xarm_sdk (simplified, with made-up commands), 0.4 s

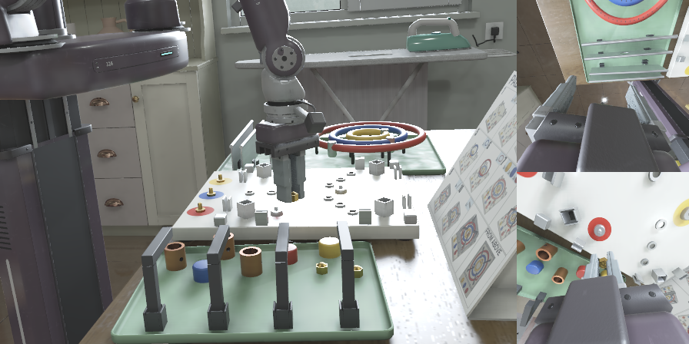R 424 -17 81, 0 0 -100, 47 88 0, 17. L 174 529 251, 0 0 -100, 0 -100 0, 94. Base. Camera 767 -855 383, -41 87 -28, 91 41 -7
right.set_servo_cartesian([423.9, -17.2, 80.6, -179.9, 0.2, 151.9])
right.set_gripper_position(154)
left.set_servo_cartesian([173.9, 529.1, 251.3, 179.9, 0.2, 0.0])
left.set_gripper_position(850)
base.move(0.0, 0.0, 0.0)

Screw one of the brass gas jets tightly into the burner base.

right.set_servo_cartesian([389.7, 82.2, 79.9, -180.1, 0.1, 181.6])
right.set_gripper_position(106)
left.set_servo_cartesian([173.8, 529.2, 251.2, 180.0, 0.1, 0.0])
base.move(-0.1, -0.2, 0.0)
